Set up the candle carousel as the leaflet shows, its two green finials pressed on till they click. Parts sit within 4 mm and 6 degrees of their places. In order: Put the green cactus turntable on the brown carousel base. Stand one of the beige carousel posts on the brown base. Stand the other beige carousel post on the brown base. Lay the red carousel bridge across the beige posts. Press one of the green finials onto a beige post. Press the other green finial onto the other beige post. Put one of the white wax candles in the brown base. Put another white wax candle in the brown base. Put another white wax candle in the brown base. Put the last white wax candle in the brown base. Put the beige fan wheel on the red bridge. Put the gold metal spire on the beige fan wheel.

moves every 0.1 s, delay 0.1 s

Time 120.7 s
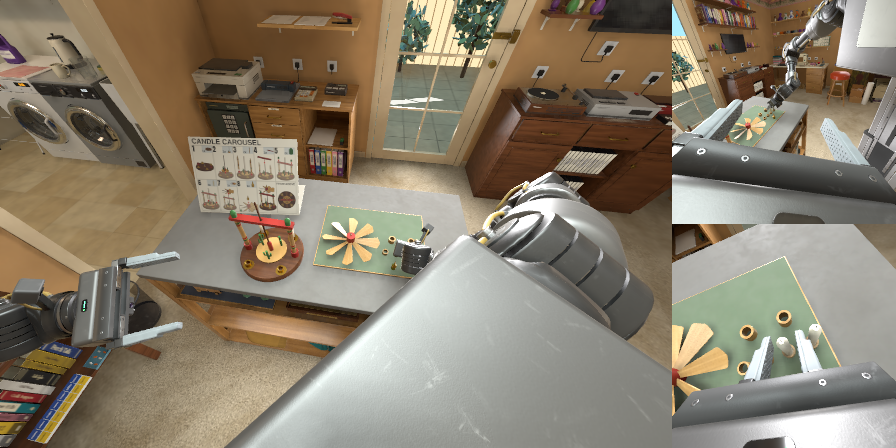C550 R567677373522571567595500468032e610590340 L435598296595507532529529408110e363587206 E461550

R500500500500500500477
hold
hold
hold
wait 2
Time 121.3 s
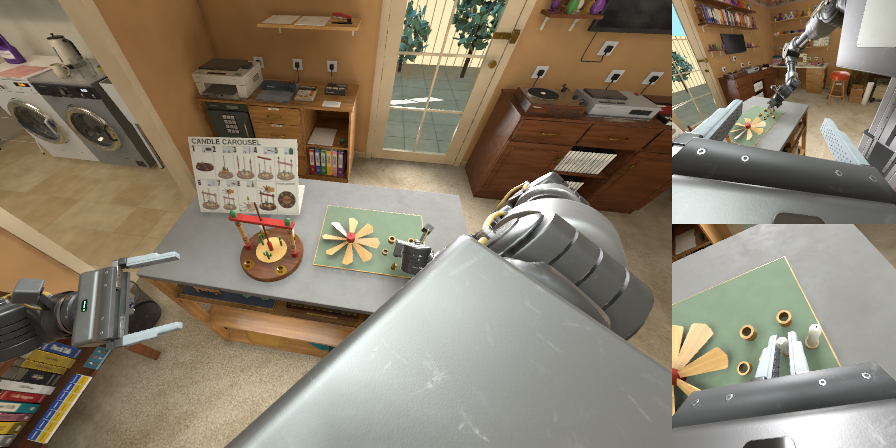C550 R567677374522571567595500468013e610590340 L435598296595507532528529408110e363587206 E461550

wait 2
R500494500
R500487499e497490508
R499481499e494484514
R497480499500499500500e491481518
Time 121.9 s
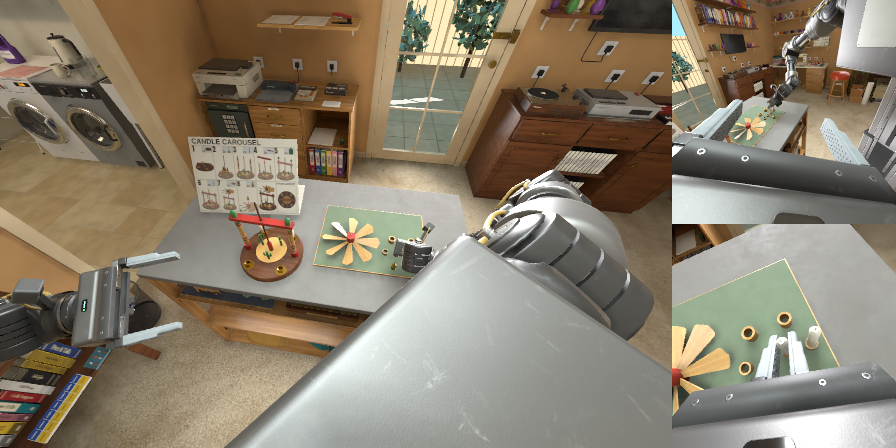C550 R567674373522571567595500469013e609586343 L435598296595507532528529409110e363587206 E461550

R492485498500498500500e487480521
R489491497500497500500e484479522
R487494497500497500500e484481520
R483494494500496500500e483484518
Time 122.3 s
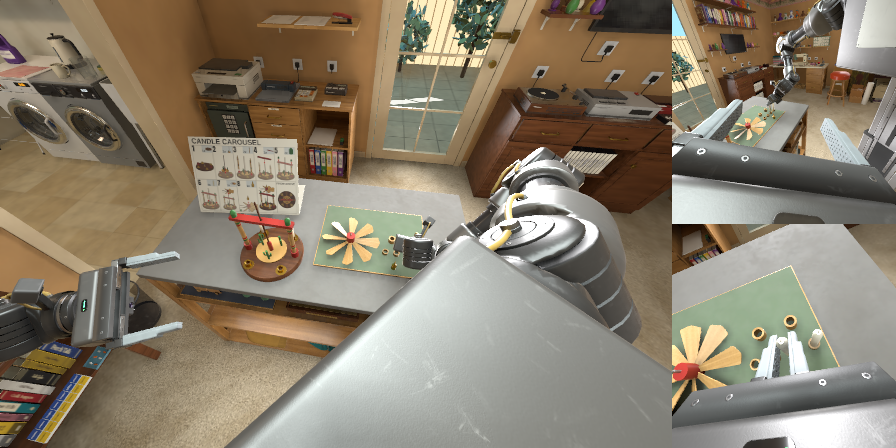C550 R565668373520571568596500471013e605580350 L435598296595507532529529409110e363587206 E461550

R470494490499492500500e477488519
R457493487500488499500e474495518
R447493485500486499500e471507514
R443493485500485500500e475515509
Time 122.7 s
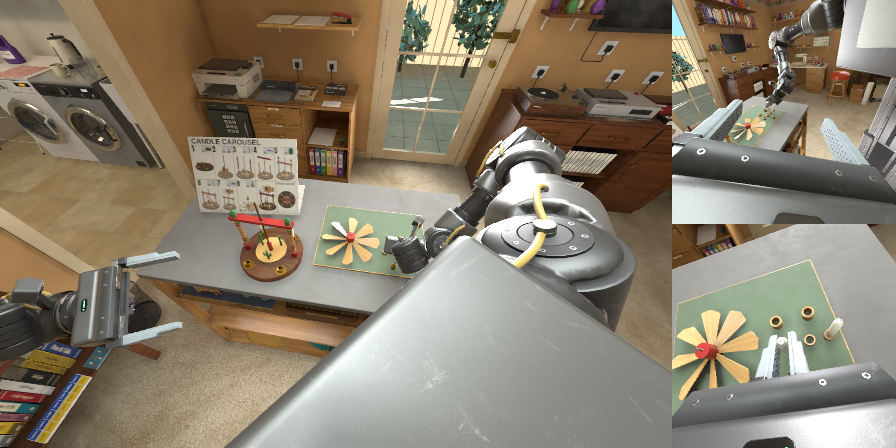C550 R550665369512570570599500484013e593575359 L435598296595507532528529409110e363587206 E461550

R441495486499485500500e477522505
R440495488500485501500e473522505
R440496489500485501500e468519507
R438496490500484501500e464516507
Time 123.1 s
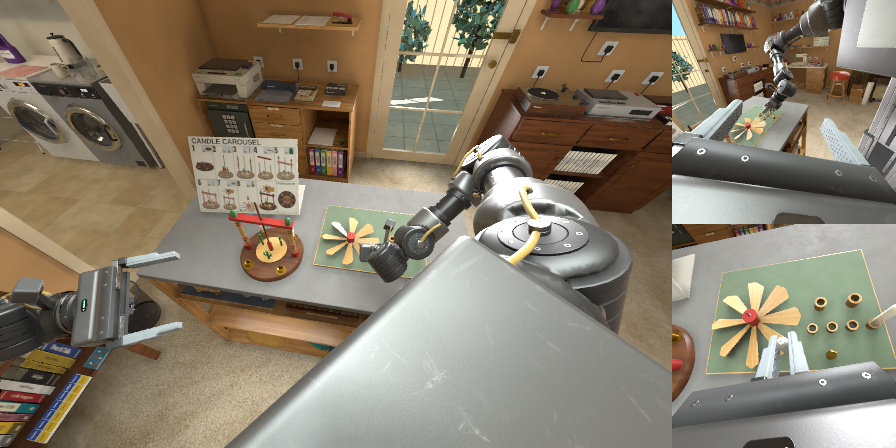C550 R530664364499571571600499501013e586582360 L435598296595507532528529408110e363587206 E461550

R439497491500485500500e466518504
R439498492500485500500e468519502
R439498493500485500500
R439498494500485501500
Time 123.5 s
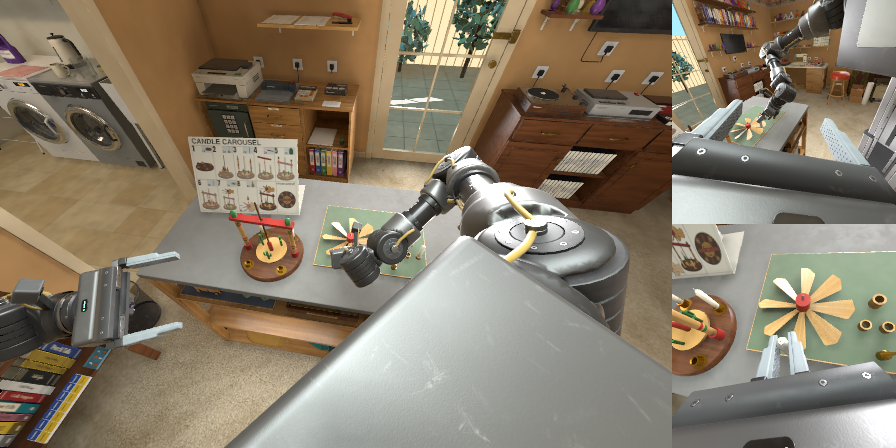C550 R506663360485571569597499523013e572590362 L435598296595507532529528408110e363587206 E461550

R440498494500485501500
R438499495500485501500
R438499495500485501500
R439499495501485501500
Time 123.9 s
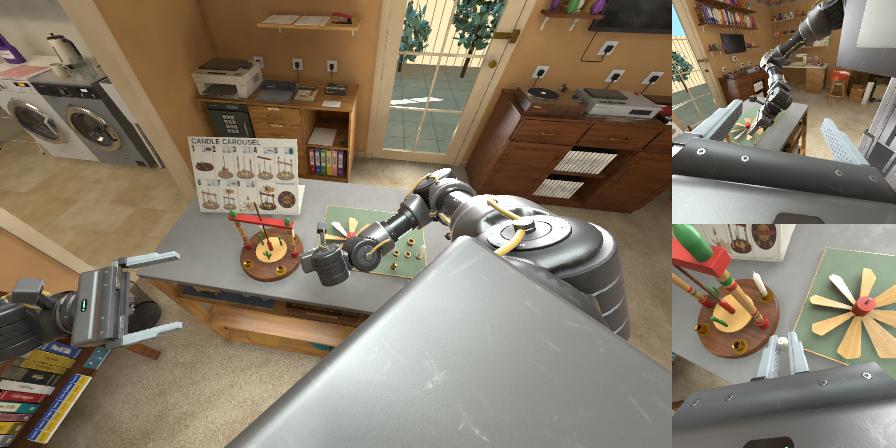C550 R481662357471571564591500542013e563603356 L435598296595507532528529408110e363587206 E461550

R439498497501485501500
R440499498501485501500
R441500499500486500500e470538462
R441499501500486500500
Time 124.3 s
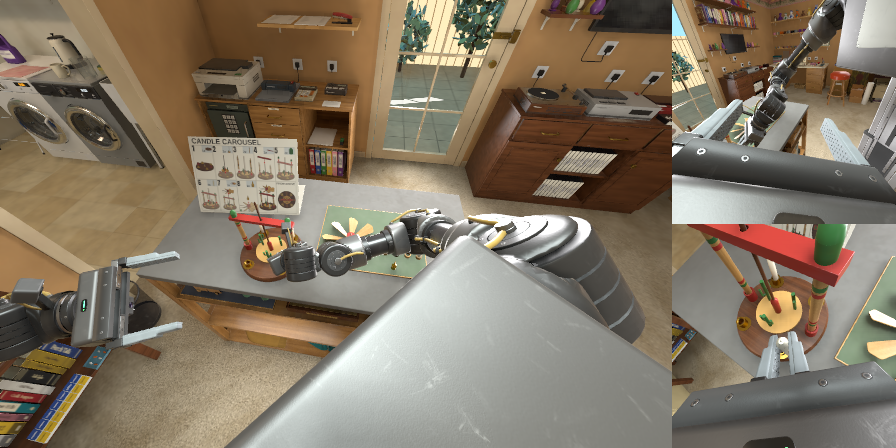C550 R454662355457571556579500562013e552624340 L435598296595507532528529408110e363587206 E461550

R443500504500487500500
R448499508500489501500
R457499511500492501500
R468501513500494501500
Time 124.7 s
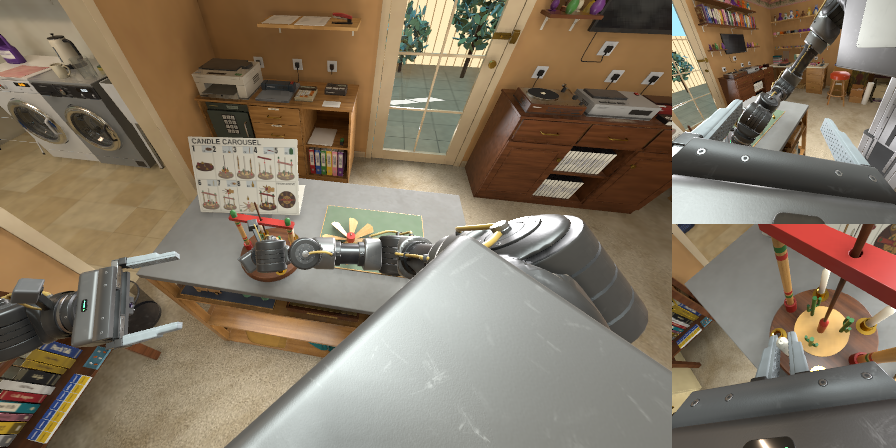C550 R434662357449571549569499573013e540629333 L435598296595507532529529409110e363587206 E461550

R481508511
R491513507500498500500
R497514503500499500500
R499510501
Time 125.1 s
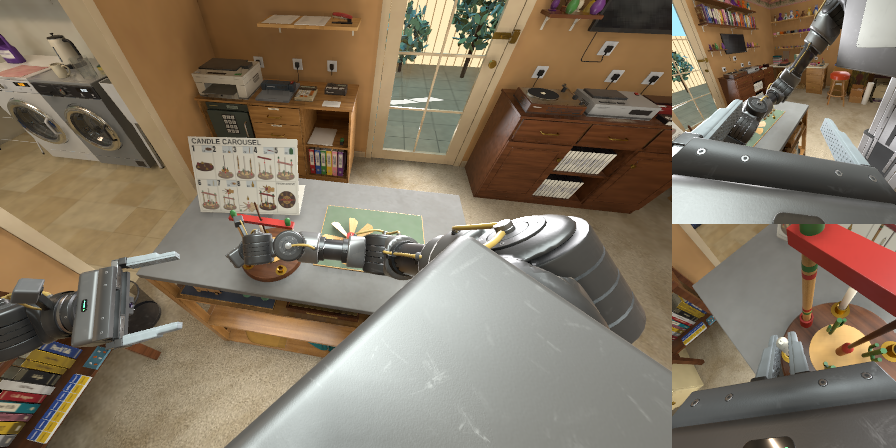C550 R425665360446571546565500576013e532627333 L435598296595507532529529409110e363587206 E461550

R500506501
R501503500
hold
hold
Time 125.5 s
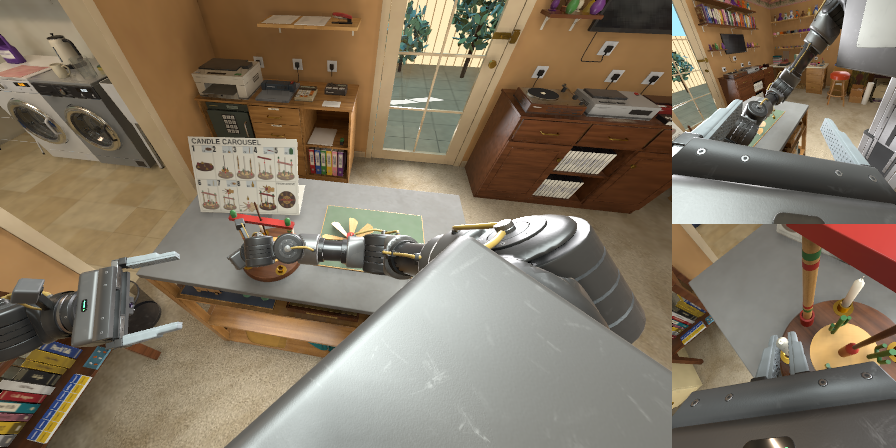C550 R424668361446571546564500577013e532627333 L435598296595507532529529409110e363587206 E461550

hold
R500500500
R500502500
R500504500
R500505500
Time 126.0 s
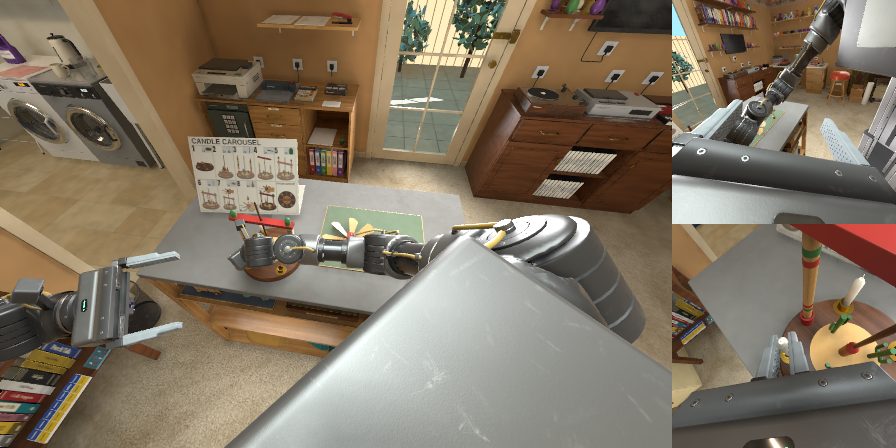C550 R424669361446571546564500577013e532627333 L435598296595507532529529409110e363587206 E461550

R500505500
R500505500
R500506500
R500506500
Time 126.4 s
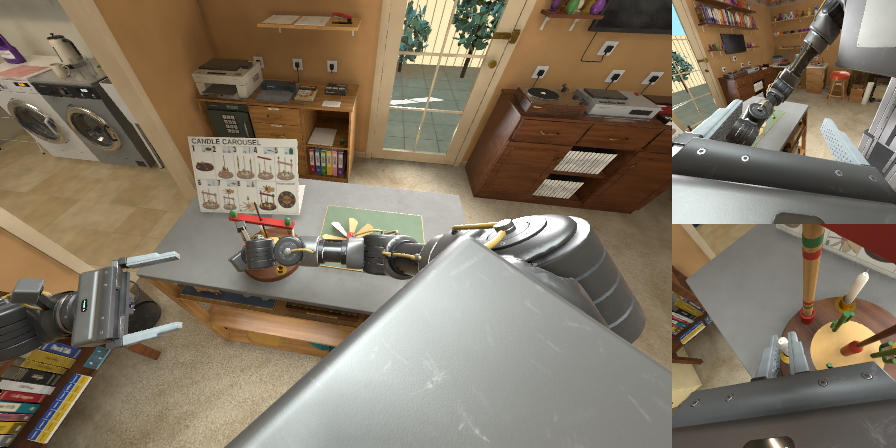C550 R424671361446571545564500577013e532627333 L435598296595507532529529409110e363587206 E461550

R501507500
R501506500
R501506500
hold
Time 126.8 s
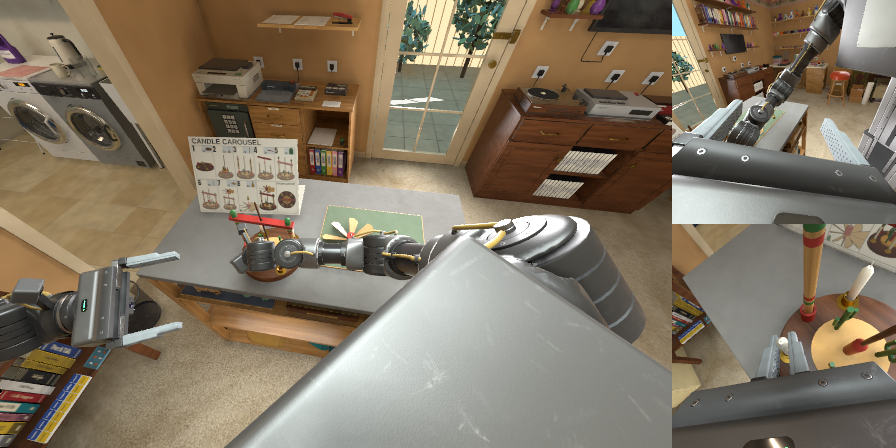C550 R424673361446571545564500577013e531627333 L435598296595507532529529409110e363587206 E461550

hold
hold
R501500500500500499519
hold
hold
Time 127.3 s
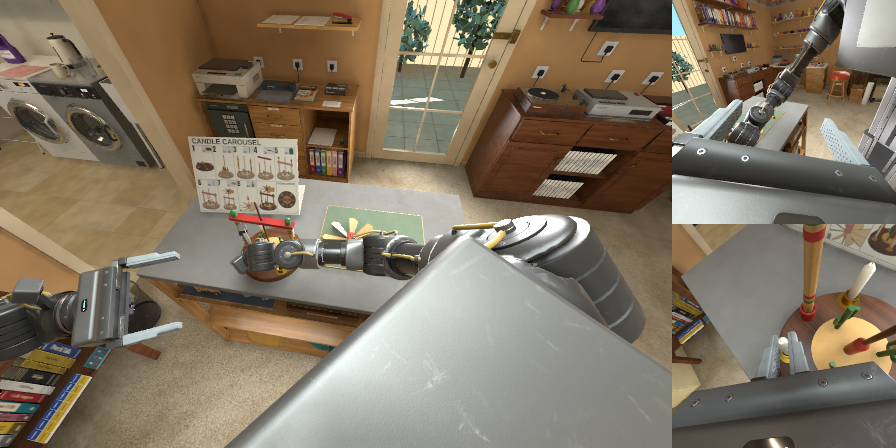C550 R424674361446571546564500577014e531627333 L435598296595507532529529409110e363587206 E461550

hold
R500499500
R502496498
R506491495
